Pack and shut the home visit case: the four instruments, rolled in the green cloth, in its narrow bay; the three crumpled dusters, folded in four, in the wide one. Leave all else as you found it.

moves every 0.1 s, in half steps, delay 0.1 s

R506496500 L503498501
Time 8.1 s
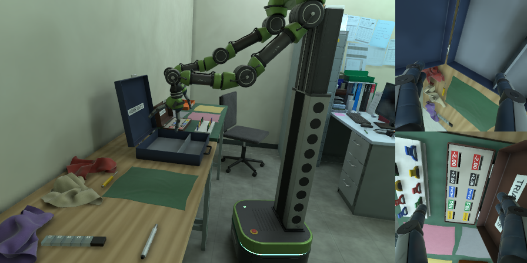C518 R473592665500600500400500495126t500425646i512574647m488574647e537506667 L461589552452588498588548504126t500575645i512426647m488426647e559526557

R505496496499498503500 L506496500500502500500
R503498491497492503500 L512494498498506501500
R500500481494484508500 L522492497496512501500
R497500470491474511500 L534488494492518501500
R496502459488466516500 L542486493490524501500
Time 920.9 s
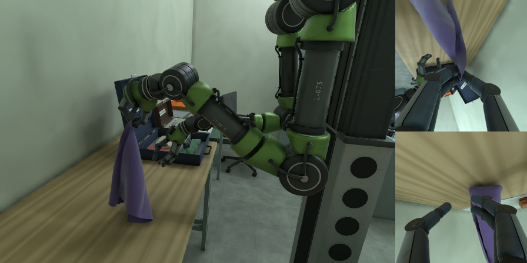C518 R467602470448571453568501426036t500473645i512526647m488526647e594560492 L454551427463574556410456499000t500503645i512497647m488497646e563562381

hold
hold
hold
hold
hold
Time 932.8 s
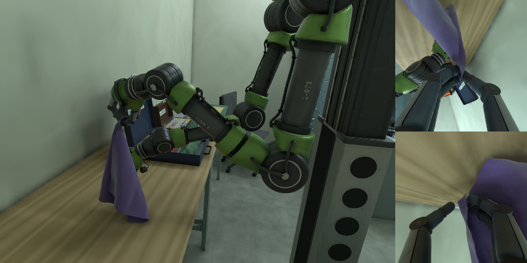C518 R431616440453564439580500439022t500480645i512519646m488519646e553558484 L445552431464574556410456500000t500503645i512497647m488497646e554562383

Rt500503500i500498500m500497500
Rt500505500i500496500m500496500
Rm500496500
Rt500505500i500496500m500496500
Rt500505500i500496500m500496500
Rt500505500i500496500m500496500
Rt500505500i500496500m500496500
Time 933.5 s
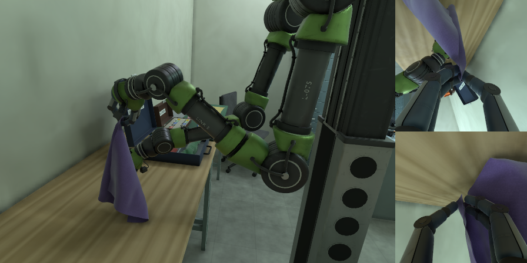C518 R431616440453564439580500439009t500488645i512513646m488513646e553558484 L445552431464574556410456500000t500503645i512497647m488497646e554562383

Rt500505500i500496500m500496500
Rt500505500i500496500m500496500
Rt500505500i500496500m500495500
Rt500505500i500496500m500495500
Rt500505500i500496500m500495500
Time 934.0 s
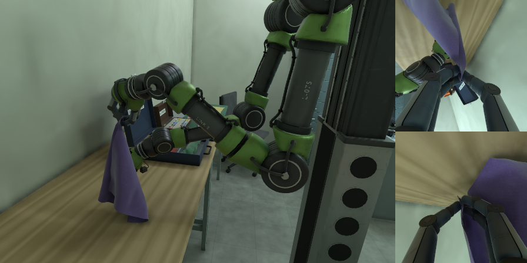C518 R431616440453564439580500439000t500493646i512509646m488509647e553558484 L445552431464574556410456500000t500503645i512497647m488497646e554562383

Rt500505500i500495500m500494500
Rt500502499i500494499m500493499
Ri500493499m500492499
Ri500492499
Rt500510496i500494497m500493497
Rt500522489i500486493m500485492
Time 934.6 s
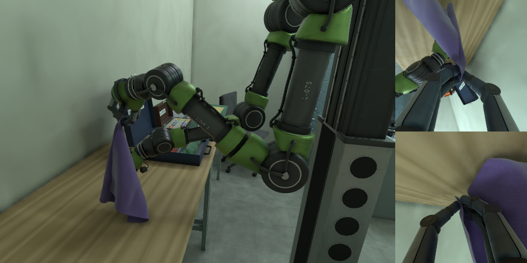C518 R431616440453564439580501439000t500491647i512506648m488505648e553558484 L445552431464574556410456500000t500503645i512497647m488497646e554562383

Rt500533480i500478487m500477486
Rt500534477i500475485m500474484
hold
hold
Rt500531479
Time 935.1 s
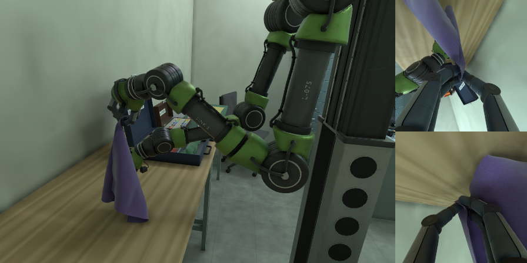C518 R431616440453564439580501439000t500496646i512504646m488504647e553558484 L445552431464574556410456500000t500503645i512497648m488497646e554562383

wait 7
R504496507502500499500
R509494514504498499500 L504498499
R517488526506494498500 L507498496498500501500
R524482536510492497500 L510500493498498501500
R532476549513490496500 L513500489497496499500
R537472556517488495500 L515500489497496499500
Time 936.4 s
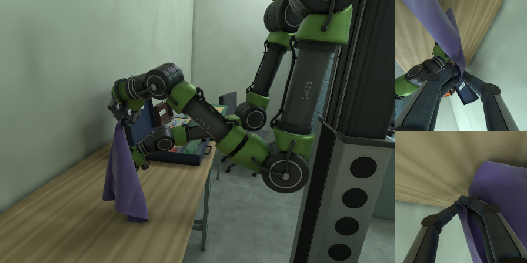C518 R433615443455566440581501441000t500496646i512504646m488504647e555559485 L445552431464575556410456500000t500503645i512497647m488497646e554562382

R538470559517488495500 L517500488497494497500
R542466558518488496500 L519502488497494497500
R543464556520488496500 L521502487497494497500
R544460553520488498500 L523502486497494497500
R545456551520488498500 L524502484497492497500
